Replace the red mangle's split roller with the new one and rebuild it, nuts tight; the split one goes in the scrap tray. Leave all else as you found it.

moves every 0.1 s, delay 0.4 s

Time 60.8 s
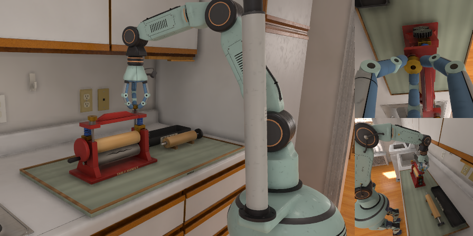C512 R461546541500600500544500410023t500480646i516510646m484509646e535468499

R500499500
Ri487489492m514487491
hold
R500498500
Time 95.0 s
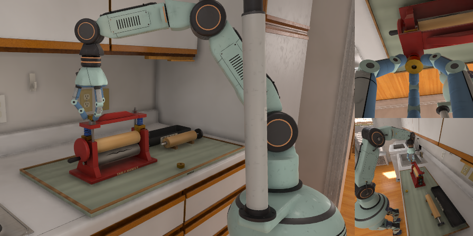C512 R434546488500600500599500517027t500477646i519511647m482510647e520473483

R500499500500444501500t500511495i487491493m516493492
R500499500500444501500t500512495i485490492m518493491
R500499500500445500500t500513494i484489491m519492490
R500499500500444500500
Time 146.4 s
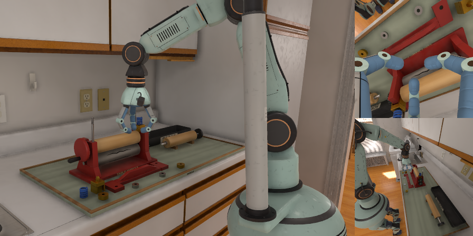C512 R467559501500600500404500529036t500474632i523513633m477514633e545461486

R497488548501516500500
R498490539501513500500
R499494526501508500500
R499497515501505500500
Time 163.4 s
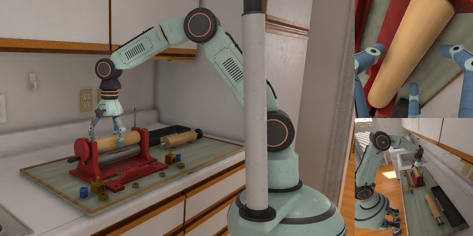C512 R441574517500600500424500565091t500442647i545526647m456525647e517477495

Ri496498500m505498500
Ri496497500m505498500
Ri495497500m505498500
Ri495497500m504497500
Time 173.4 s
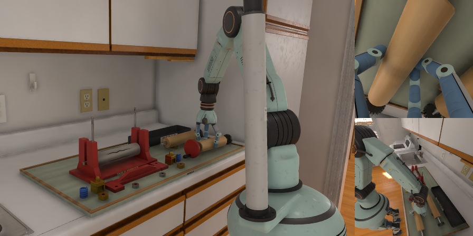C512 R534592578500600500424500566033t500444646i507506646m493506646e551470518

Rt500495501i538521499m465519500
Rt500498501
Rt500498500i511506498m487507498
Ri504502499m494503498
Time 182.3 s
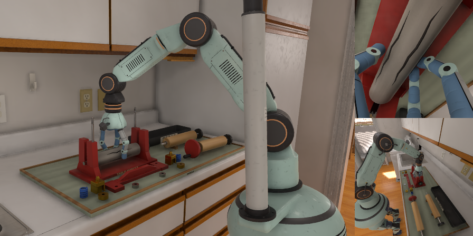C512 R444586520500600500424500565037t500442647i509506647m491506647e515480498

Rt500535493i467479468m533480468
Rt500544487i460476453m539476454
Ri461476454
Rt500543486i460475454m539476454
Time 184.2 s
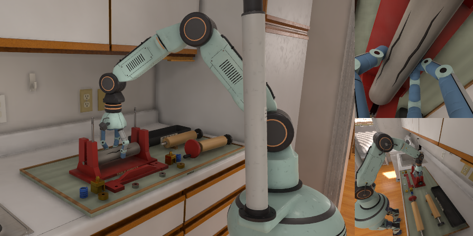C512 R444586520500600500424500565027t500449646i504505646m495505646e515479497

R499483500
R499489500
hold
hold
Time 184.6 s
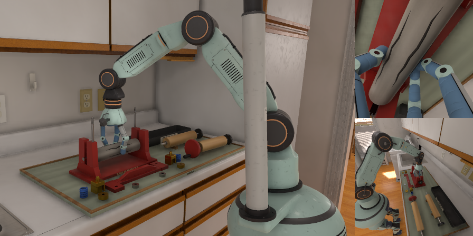C512 R444581520500600500424500565027t500448646i505505646m495505646e517478497

hold
R500492501
R500486501
R499482501
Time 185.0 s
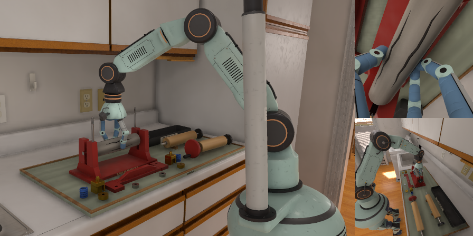C512 R444578520500600500424500565027t500448646i505505646m495505646e518477496

R499481500
R499480500
R499480501
R499480501
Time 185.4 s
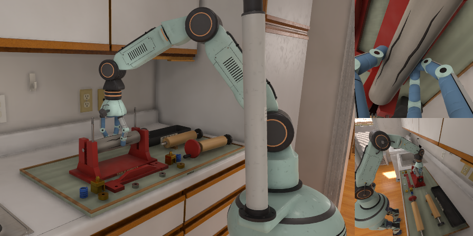C512 R444573520500600500424500565027t500448646i505505646m495505646e519476496

R500479500m539475455
R500470500
R501461500
R503454503
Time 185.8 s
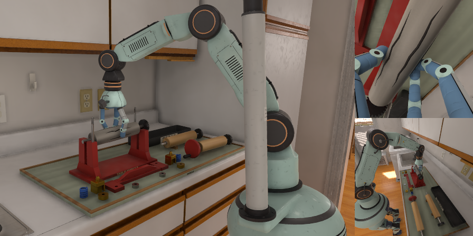C512 R443565521500600500424500565027t500449646i504505646m495505646e521474495

R506452507
R516463519
R527476532
R533489539
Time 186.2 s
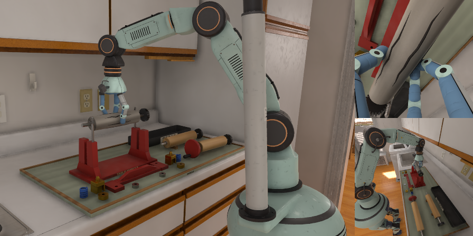C512 R444550521500600500424500565027t500449646i504505646m495505646e525471494

R535497541
R534501540
R534500540
R535500540
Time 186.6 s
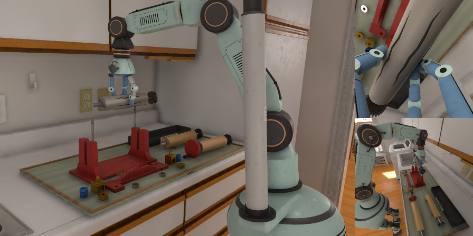C512 R452539531500600500424500565027t500449646i504505646m495505646e530469495

R535500541
R534502540
R533505540500501500500
R530513539
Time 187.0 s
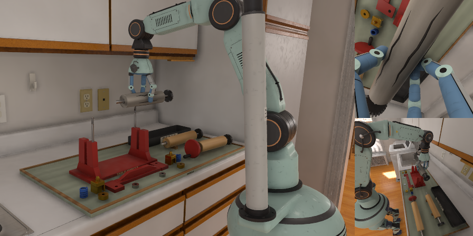C512 R467539548500600500424500565027t500449646i504505646m495505646e538466499

R528521538
R524529534
R520536531
R517539528
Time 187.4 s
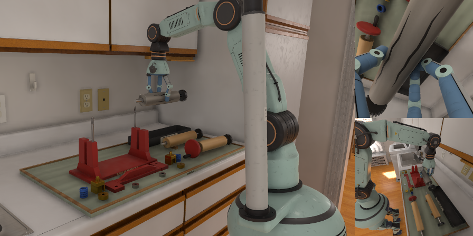C512 R484543568499600500425499566027t500449646i504505646m495505646e543467505

R515541528
R511540530
R505538533
R492530537
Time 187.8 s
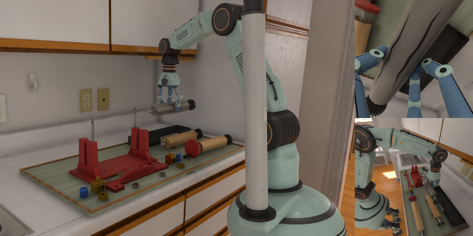C512 R493558582499600500425500566027t500449646i504505646m495505646e541471514

R480522540
R471513540
R468508538
R472513530
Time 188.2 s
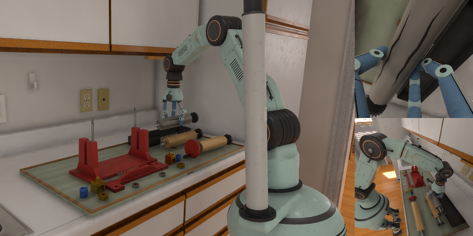C512 R495574596500600500425500566027t500449646i505505646m495505646e537481527

R480520520
R489523510
R496522503
R499520499
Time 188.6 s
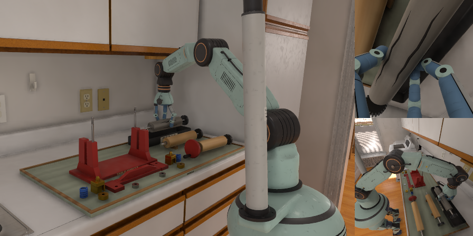C512 R484579611500600500425500566027t500449646i505505646m495505646e530495538

R500516499
R500508500
hold
hold
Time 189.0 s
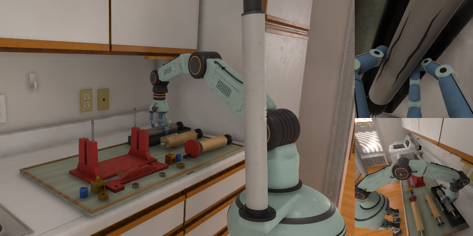C512 R480589615500600500425500566027t500449646i505505646m495505646e526507544

hold
hold
R500500499
R500501499
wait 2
R500502500t500523496i476485481m524485481
Rt500501500i499500500m501500500
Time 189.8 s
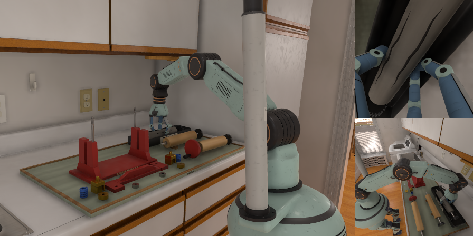C512 R480593615500600500425500566027t500449646i505505646m495505646e525508544

Rt500498500i502501500m498501500
Rt500498500
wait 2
R500498500
R500493500
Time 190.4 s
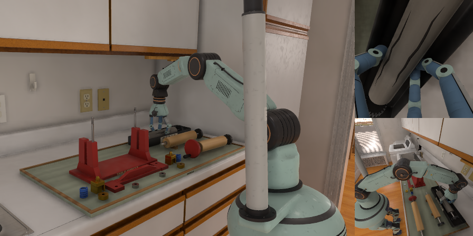C512 R480593615500600500425500566033t500446646i507506647m493506647e525508544

R500488500
R500483500t500501500
R501478500t500489501i519510500m481510500
R502476500t500476500i540522500m460522500
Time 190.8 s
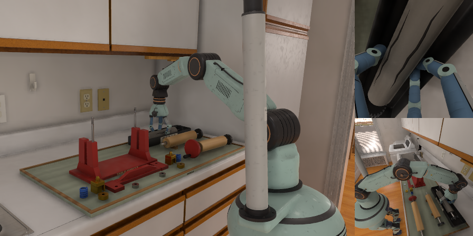C512 R480593615500600500425500566034t500445646i507506646m492506646e525508544

R507479495t500477500i542523500m458523500
R515482488t500489499
R523488483500501500500t500502500i514507499m486507499
R527493480t500508500
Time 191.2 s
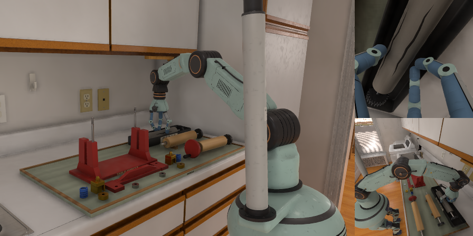C512 R480586615500600500425500566039t500443646i510508646m490508646e526506543

R528496479t500509500
R528497479t500509500
R526497481t500509500
R521498484t500508500
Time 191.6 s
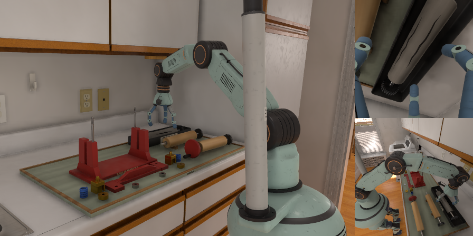C512 R486578611499600500425499566113t500423646i550529647m450529647e530495538

R516498488
R511499492499501499500
R507500495
hold
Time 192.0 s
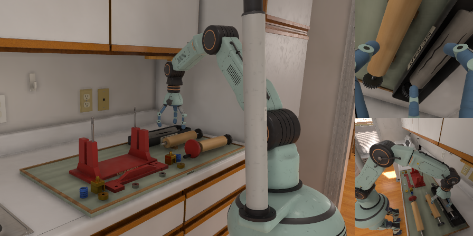C512 R499577601499600501425499566106t500436647i551530647m448530647e538481529

hold
hold
hold
R500506500500499500500
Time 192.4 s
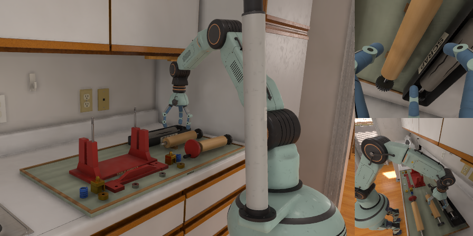C512 R504577597500600500426500567104t500440646i551530647m448530647e540479527

R500513500
R500520500500498500500
R500524500
R500524500
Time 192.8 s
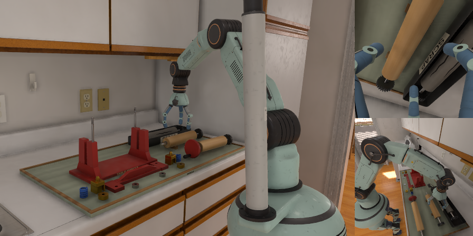C512 R504577597500600500426500567104t500440646i551530647m448530647e540479527

R500520500
R500515500
R500510500
R500505500
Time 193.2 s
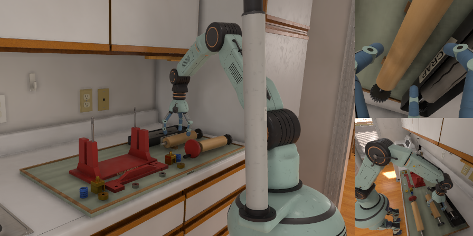C512 R504587598500600500424500565104t500440646i551530647m448530647e538483530

hold
hold
Rt500503500i497498500m504498500
hold
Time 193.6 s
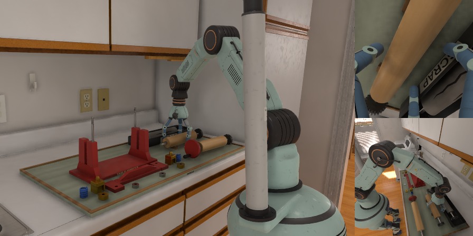C512 R504592598500600500424500565104t500440646i551530647m448530647e537484532

Rt500503500i496498500
Rt500503500i496498500m504498500
Rt500503500i496498500m504498500
Rt500503500i496498500m504498500
Rt500503500i496498500m504498500
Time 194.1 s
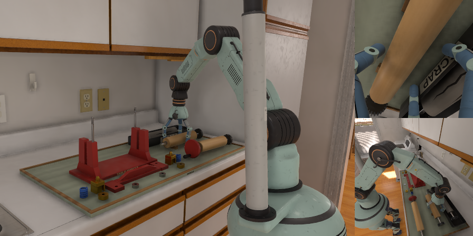C512 R504592598500600500424500565097t500443646i548528647m452528647e537484532

Rt500503500i496497500m504497500
Rt500498500i496497500m504497500
Rt500498500i496497500m504497500
Ri496498500m504498500
Ri496498500m504498500
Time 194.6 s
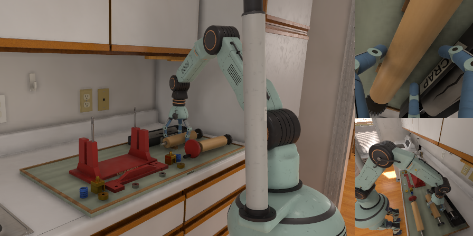C512 R504592598500600500424500565087t500446646i543525647m457525647e537484532

Ri495498500m505498500
Ri495497500m505497500
Ri495497500m505497500
Ri495497500m505497500
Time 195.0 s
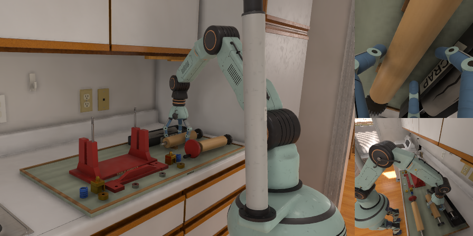C512 R504592598500600500424500565082t500444646i539523647m461523647e537484532

Ri495497499m505497499
Ri495497499m505497499
Ri495497500m505497500
hold
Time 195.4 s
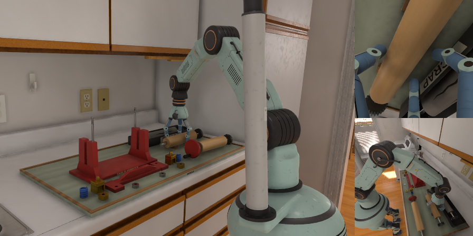C512 R504592598500600500424500565073t500444646i533519647m467519647e537484532

Ri496498500m504498500
Ri496497500m504497500
Ri496497500m504497500
Ri496497500m504497500
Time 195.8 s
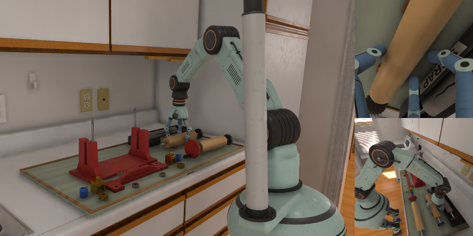C512 R504592598500600500424500565064t500444646i528516647m472516647e537484532

Ri496498500m504498500
Ri495498500m504498500
Ri496498500m504498500
Ri496498500m504498500
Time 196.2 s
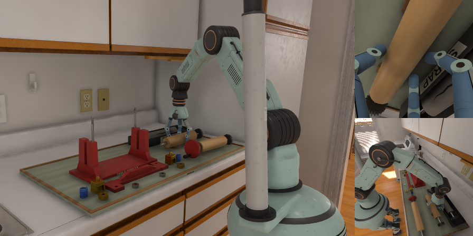C512 R504592598500600500424500565057t500444646i523513647m477513647e537484532

Ri496497500m504498500
Ri496497500m504498500
Ri496497500m504497500
Ri495498500m504497500
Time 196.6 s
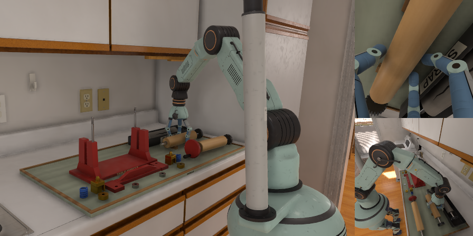C512 R504592598500600500424500565050t500444646i519511647m481511647e537484532

Ri495498500m505497500
Ri495497500m505498500
Ri495497500m505497500
Ri495497499m505497499
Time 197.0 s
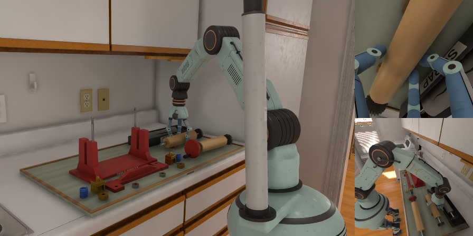C512 R504592598500600500424500565043t500444646i514508647m485508647e537484532

Ri495497499m505497499
Ri495496499m505497499
Rm505497500
Rt500510500i491494494m509494494
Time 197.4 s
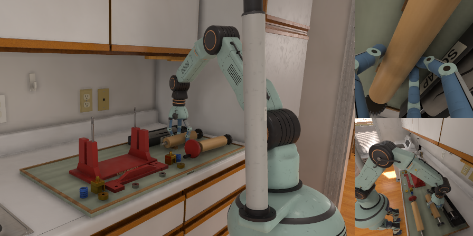C512 R504592598500600500424500565036t500444646i509506647m491506647e537484532

Rt500527496i474485478m525485478
Rt500542490i463478459m536478459
Rt500544487i462477455m538477455
Rt500545486i461477455
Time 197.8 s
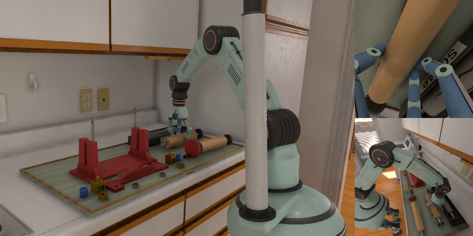C512 R503592598500600500424500565032t500444646i507504647m493505648e537484532

Rm538477456
hold
hold
hold
hold
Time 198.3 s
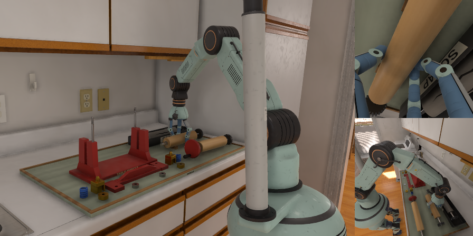C512 R504592598500600500424500565027t500448646i504504645m495504645e537484532

R500497500
hold
hold
Rt500543487
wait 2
R500495499
